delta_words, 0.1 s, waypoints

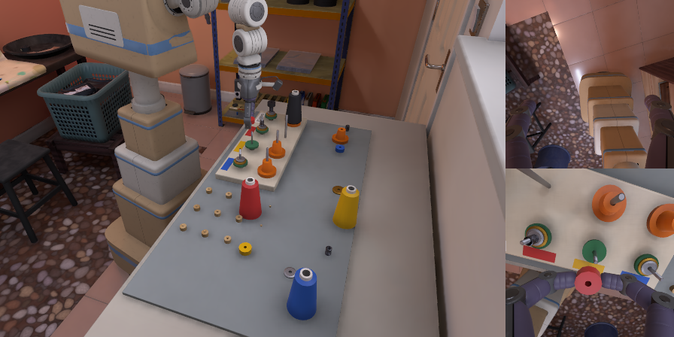R -9 511 893, 0 100 0, -11 0 -99, 21, tips 0 -21 130, 0 17 130. L -259 424 1698, 0 100 0, 82 0 -57, 126, tips 0 75 146, 0 -74 147. Base. Camera 1480, 0 60 80, 100 0 0

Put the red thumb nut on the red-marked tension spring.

R right 0 tipaway 0 close 14t500505498i500492497 L right 0 tipaway 0 B546508500
